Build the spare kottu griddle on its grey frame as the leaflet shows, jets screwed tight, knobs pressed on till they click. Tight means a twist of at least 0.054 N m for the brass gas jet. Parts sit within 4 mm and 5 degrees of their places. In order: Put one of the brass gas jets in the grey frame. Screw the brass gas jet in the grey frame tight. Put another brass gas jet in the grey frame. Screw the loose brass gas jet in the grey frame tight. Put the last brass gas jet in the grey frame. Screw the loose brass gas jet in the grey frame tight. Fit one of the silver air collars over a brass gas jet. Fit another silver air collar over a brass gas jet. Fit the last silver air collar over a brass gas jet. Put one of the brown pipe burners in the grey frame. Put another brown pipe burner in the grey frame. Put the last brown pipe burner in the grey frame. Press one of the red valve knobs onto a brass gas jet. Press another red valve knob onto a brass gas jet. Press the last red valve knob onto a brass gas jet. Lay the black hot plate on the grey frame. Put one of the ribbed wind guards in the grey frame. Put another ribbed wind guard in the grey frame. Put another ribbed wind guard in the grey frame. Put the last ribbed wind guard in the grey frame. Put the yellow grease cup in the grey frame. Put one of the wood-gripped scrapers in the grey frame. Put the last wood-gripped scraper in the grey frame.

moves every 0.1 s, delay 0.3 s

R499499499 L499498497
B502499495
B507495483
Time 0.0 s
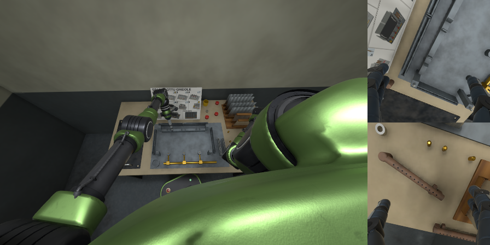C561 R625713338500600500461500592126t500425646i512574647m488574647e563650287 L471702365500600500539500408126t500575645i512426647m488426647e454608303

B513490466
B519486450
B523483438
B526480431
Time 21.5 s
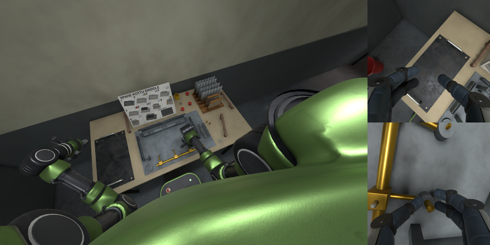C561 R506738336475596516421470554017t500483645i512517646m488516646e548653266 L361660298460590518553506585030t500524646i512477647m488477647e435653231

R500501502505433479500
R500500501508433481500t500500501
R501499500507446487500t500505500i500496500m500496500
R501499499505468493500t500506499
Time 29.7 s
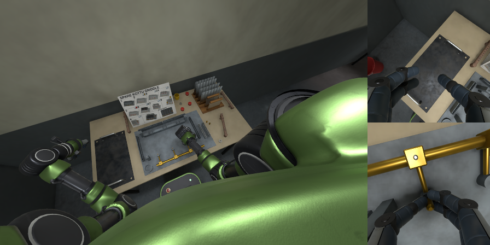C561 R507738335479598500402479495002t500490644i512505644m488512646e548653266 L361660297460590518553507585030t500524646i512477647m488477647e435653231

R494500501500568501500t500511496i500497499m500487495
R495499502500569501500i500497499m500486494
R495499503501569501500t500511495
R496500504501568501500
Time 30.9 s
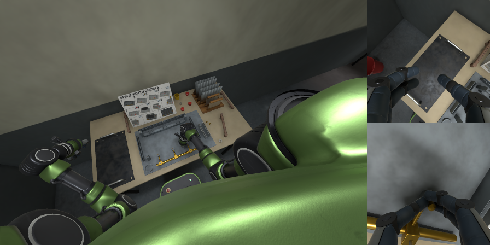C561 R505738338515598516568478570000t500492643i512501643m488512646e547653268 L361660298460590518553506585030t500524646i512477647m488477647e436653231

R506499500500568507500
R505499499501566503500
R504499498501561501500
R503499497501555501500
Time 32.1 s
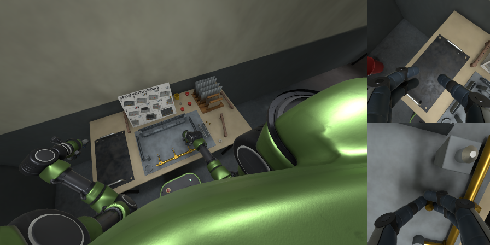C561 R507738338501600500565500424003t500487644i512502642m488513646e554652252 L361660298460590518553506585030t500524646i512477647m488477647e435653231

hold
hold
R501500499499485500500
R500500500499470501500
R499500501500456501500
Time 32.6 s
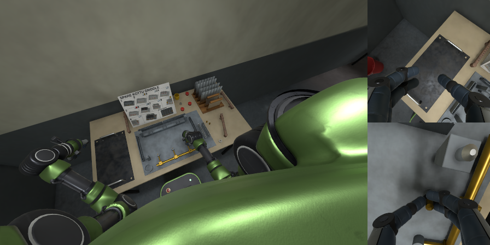C561 R507738338501600500565500424005t500487644i512505642m488513646e554652252 L361660298460590518553507585030t500524646i512477647m488477647e435653231

R498499501500447501500
R497499501500439501500
R496499500500434498500
R496499500501432494500t500501499
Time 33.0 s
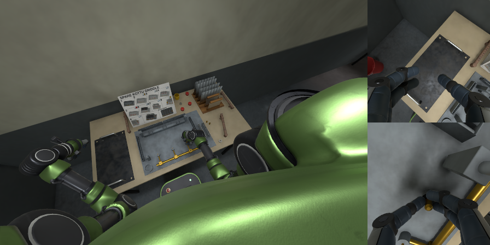C561 R507738338501600500591499458006t500486644i512505642m488513646e551652255 L361660298460590518553507585030t500524646i512477647m488477647e435653231

R495499498504432487500
R496499497508433482500
R496500495512433483500
R498500494512433487500
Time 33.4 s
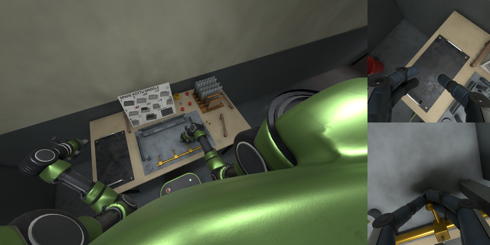C561 R506738338506600504594493534005t500487644i512505642m488513646e547653265 L361660298460590518553507585030t500524646i512477647m488477647e435653231

R500500494509433493500t500499501
R502500495504433497500
R503500496501433499500m500499499
R504501496500433500500t500498501
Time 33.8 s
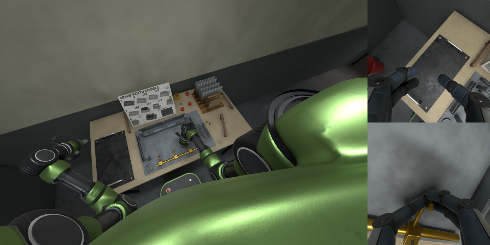C561 R505738337511596526540472587004t500488643i512505642m488514646e547653267 L361660297460590518553506585030t500524646i512477647m488477647e436653231

R505501497500433500500
R505501497500433500500t500498501
R506501499500433500500t500497502
R506501500500433499500
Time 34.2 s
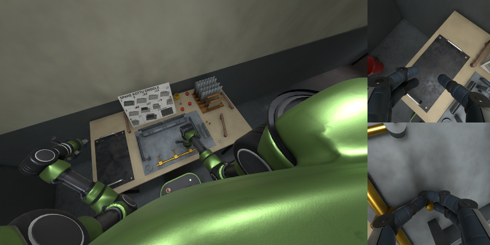C561 R505738336489595527466470589004t500488643i512505642m488513645e548653266 L361660298460590518553506585030t500524646i512477647m488477647e436653231

R506501501500433497500
R505501502500433493500
R503501502500432485500
R501501502503432480500t500496501
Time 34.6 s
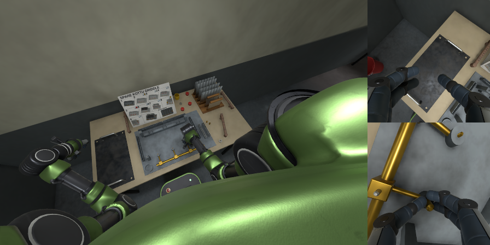C561 R506738336473596511412471539004t500488644i512505642m488513645e548653266 L361660298460590518553506585030t500524646i512477647m488477647e435653231

R500501502507433480500m500499500
R500500502508438484500t500495502i500508504m500502501
R501500501506457490500t500504499i500503502m500498499
R501499500504477496500t500512496i500498500m500493498
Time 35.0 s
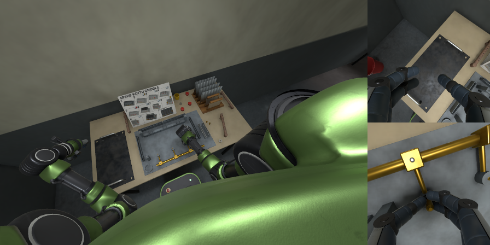C561 R507738335490599496408490463005t500486644i512505642m488513645e547653267 L361660298460590518553507585030t500524646i512477647m488477647e435653231

Rt500517493i500491497m500489496
Rt500499501i500502502m500501501
Rt500503499i500501501m500496499
Rt500509496i500498499m500491497
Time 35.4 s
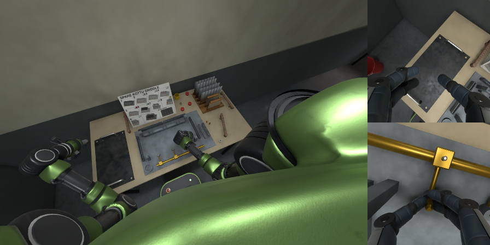C561 R508738336500600500428500430002t500490644i512505644m488512645e550653264 L361660298460590518553506585030t500524646i512477647m488477647e435653231

Rt500513493i500493496m500489495
R500500499499505501500t500514493i500492496m500488495
R499500499497525505500t500513494i500495498
R499499499495546510500t500512495
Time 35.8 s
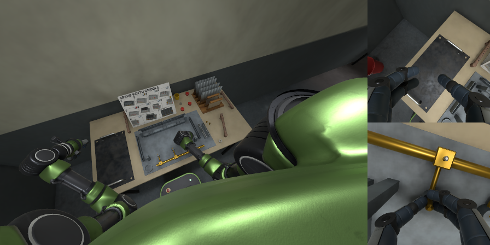C561 R508738336500600500428500430001t500490644i512503643m488512646e550653264 L361660298460590518553507585030t500524646i512477647m488477647e435653231

R499499499493561517500
R499499499494566521500m500488495
R498499498497568519500
R497499498500568514500
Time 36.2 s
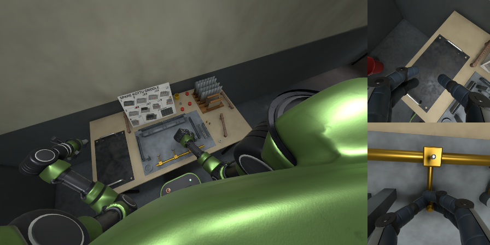C561 R507738335489599497407489465000t500491643i512500642m488512645e547653266 L361660298460590518553507585030t500524646i512477647m488477647e435653231

R496500499501568507500m500486494
R495499500501568503500
R495499501500568501500t500510496
R495499502500568500500
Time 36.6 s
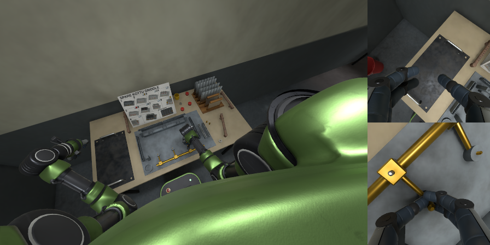C561 R506738335474596512413471540000t500492643i512500642m488513646e548653265 L361660298460590518553507585030t500524646i512477647m488477647e435653231

R496499503499568500500
R497499504499569501500
R498499504500569501500
R499499505499569501500
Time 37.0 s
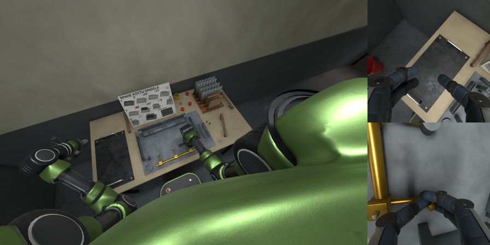C561 R505738336491596528467471590000t500491643i512500642m488513646e548653266 L361660298460590518553506585030t500524646i512477647m488477647e435653231

R500499505495568503500
R502499506491568507500
R504499506488568513500
R506499505487568518500i500497499m500485493
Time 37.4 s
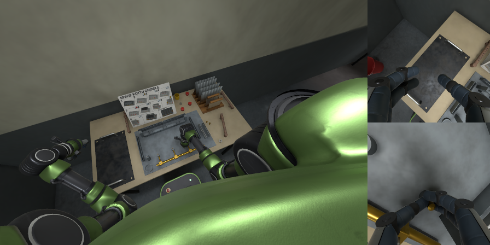C561 R505738337512596525542472586000t500491643i512500642m488513646e547653267 L361660298460590518553506585030t500524646i512477647m488477647e436653231

R507499503491568518500
R507499501496568514500
R506499499499569507500
R505499498501567503500
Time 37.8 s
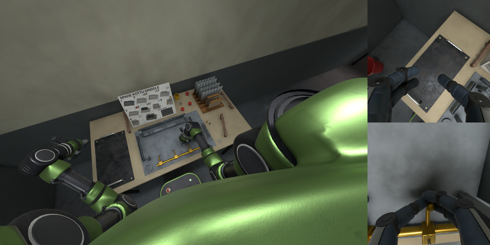C561 R506738338506600502595493532000t500491644i512500642m488512645e547653266 L361660297460590518553506585030t500524646i512477647m488477647e436653230

R504499497501562501500
R504499497501555501500
R503499497501545501500t500507497i500499500m500492497
R502499498501529501500t500501500i500499500m500499500
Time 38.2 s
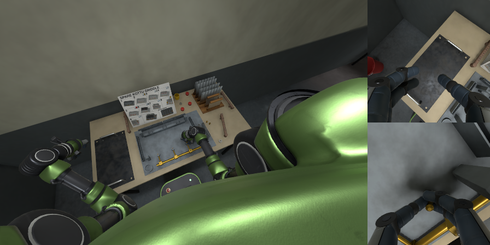C561 R507738338501600499590499456000t500490644i512499642m488511645e551653255 L361660297460590518553506585030t500524646i512477647m488477647e436653231

R501499498t500499500i500501500m500501500
Rt500498500i500503500m500502500
Rt500498500i500504500m500503500
Rt500499499
